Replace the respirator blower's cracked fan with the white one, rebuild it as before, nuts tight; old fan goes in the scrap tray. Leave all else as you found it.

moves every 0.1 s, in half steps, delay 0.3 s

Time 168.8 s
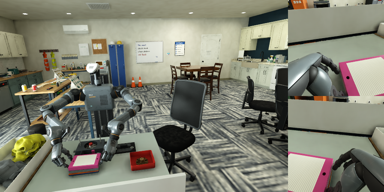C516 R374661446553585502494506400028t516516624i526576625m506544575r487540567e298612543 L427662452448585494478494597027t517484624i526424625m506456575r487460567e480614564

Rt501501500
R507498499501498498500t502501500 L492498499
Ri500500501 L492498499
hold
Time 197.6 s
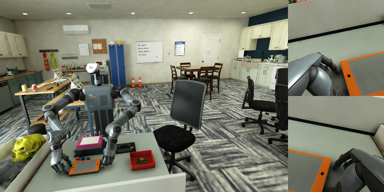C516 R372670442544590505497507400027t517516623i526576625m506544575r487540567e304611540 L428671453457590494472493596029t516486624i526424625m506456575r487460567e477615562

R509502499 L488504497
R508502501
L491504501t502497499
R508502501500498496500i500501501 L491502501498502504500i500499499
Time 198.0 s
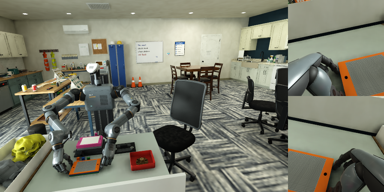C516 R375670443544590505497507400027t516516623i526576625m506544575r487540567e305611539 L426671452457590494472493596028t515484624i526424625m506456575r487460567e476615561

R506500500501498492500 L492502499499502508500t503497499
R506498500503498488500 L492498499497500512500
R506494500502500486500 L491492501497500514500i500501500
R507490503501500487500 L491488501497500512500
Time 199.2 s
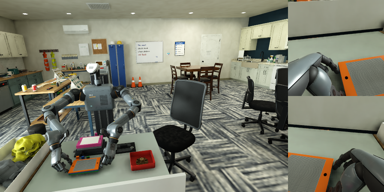C516 R374667442554584507498510400028t516516624i526577625m506544575r487540567e302612540 L427668452447585493473491596027t516483624i526423625m506456575r487460567e479616563

hold
R510496502 L488494502t505500501
R510492502 L488490502501500503500
R510486502501500498500t504501500 L488484502t506500501
R510478502503500499500e502484496 L487474501502500501500
R508466501e500478496 L487464501t506500500i500500499
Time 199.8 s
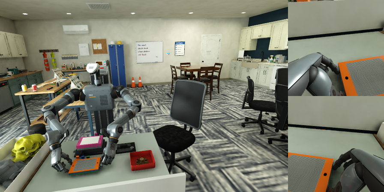C516 R374666443554584507498510401028t516515623i526576625m506544575r487540567e302611540 L427668452447585493473491596027t516484624i526424626m506456575r487460567e479615563

R509454504t505501501 L488452502
R508446508501500498500 L487442505501500503500
R507438514t506500501 L487438512
R505434524 L486436523e522472509
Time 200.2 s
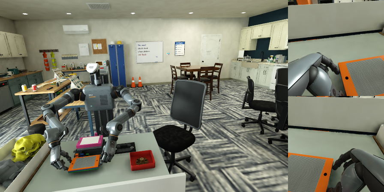C516 R374660443554584508498511401027t516516623i526577625m506544575r487540567e301608540 L427661452447585494473490596027t516484624i526424625m506456575r487460567e480612563

R505436535 L484434533t506501500e529468514
R502438546 L483436547
R502444559t507499500i500499501 L481444557i500499500
R500456569e454472528 L479454567t507501500
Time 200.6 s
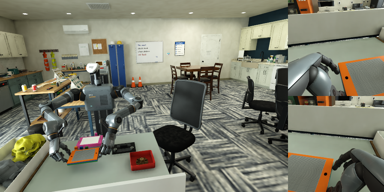C516 R374649446554584508498511401026t516517624i526576625m506544575r487540567e298604541 L426650455447585495473489596027t516483624i526424625m506456575r487460567e483608564

R498466577e451474534 L478464575
R498476584t507498500e452482538 L477476581
R497486585i500500499e453484541 L476486583
R498492584e455482542 L477492581i500500501
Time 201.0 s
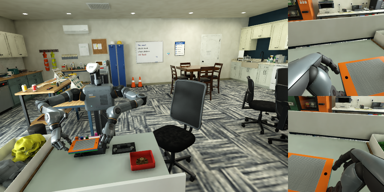C516 R372638458554584508498511401026t516517624i526576626m506544575r487540567e288598546 L424639468447585494473489596027t516483623i526424625m506456575r487460567e491603570

R500496580 L479496578
R500496574t508498501 L479496571t507502501
R501498565 L480500563
R502500553 L481500551
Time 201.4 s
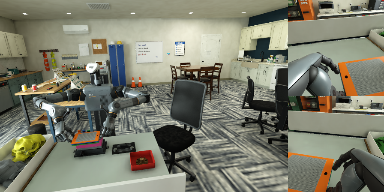C516 R370636476554584508498511401026t516517623i526576625m506544575r487540567e277594556 L422637485447585494473490596027t516483623i526423625m506456575r487460567e499601580

R505504541i500501500 L482502538499500502500t508501501
R506508528 L485506526i500500499
R508508518 L486508518
R511508511t509498500 L487506510
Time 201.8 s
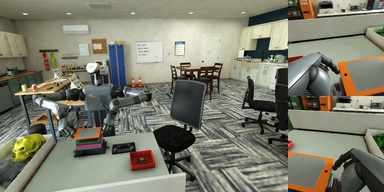C516 R368636488554584509498511401027t516516624i526576625m506544575r487540567e271591564 L420637497447585495473490596028t516484624i526423626m506456575r487460567e504600587

R510506506 L489504506t509502500
Rt509497500
hold
R509498504499502497500
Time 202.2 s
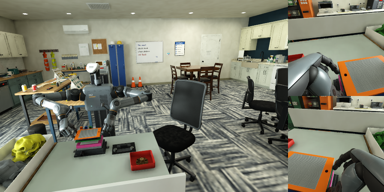C516 R368638491554584509499511401027t516517624i526577625m506544575r487540567e270591566 L420639500447585495474489596027t516483624i526424625m506456575r487460567e505601589

hold
Rt509497501
Lt509503500
Rt510497501 Lt510503500
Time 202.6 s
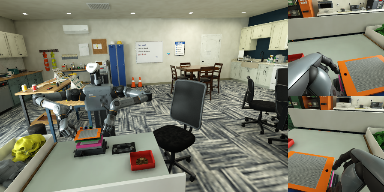C516 R368639491554584509498511401027t516517623i526577625m506544575r487540567e270591566 L419639500447585495474489596027t516483623i526423625m506456575r487460567e505601589

L488498504i500500501
R511500505 L490500504
R511502505 L490502504
L488502504t510503501
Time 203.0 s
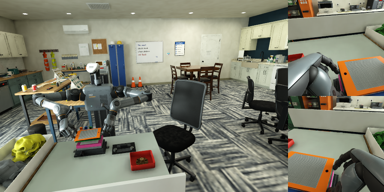C516 R368639491554584508498511401027t516516624i526577625m506544575r487540567e270591566 L419639500447585495474489596027t516484623i526423625m506456575r487460567e505601589

R511500505498502499500 L488502504497498503500
R511502505496502500500 L488502504494498504500
R510502506494502500500 L487504505492498503500i500500499
R510500508493502497500 L487504505492498503500
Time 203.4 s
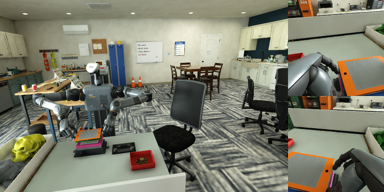C516 R368639491554584508498511401028t516516624i526577625m506544575r487540567e270591566 L420641500447585494474490596028t516484623i526423626m506456575r487460567e505601590

R511500509493500497500t510497500 L487502505492498503500t510503501
R512500507492500499500 L489500506490498502500
R510500506493502497500 L488500508492500503500
R510500506494502498500 L487500505492500503500
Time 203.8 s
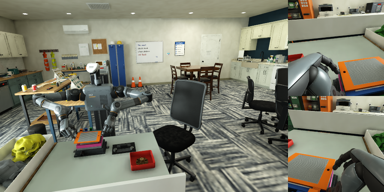C516 R368640491553585504499505400027t516517624i526577625m506544575r487540567e269592567 L420642500447584490474494596028t516484623i526423625m506456575r487460567e505603591

R510500506t511497500 L488498504495498502500t510503501
R510500506499502497500 L488498504
hold
Rt510497501
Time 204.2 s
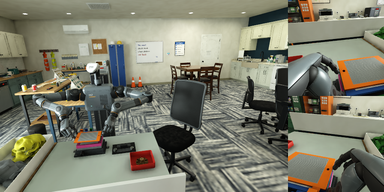C516 R368640491552585500499501400027t517516623i526577625m506544575r487540567e268593568 L420642500446583487474499597028t517484624i526423625m506456575r487460567e506604593

Lt510502500
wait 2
R511498505500502500500t510497501 L488494504498498499500
R513498505498502504500 L486494503499498497500
R513498505497502507500 L486494503500496494500t510502499
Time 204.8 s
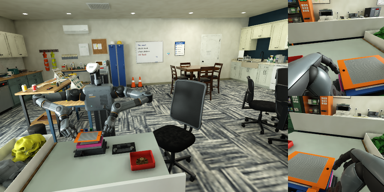C516 R368640492553585500498501400027t517516623i526577625m506544575r487540567e268593568 L420643500447583487474499597028t517484624i526423625m506456575r487460567e506605593

R513498505498502510500 L486494503502496490500
R513498505499502513500 L485492505501498487500
R513496505498502514500 L486492503501498487500
R513496505497502514500 L486494503501496487500t510502501
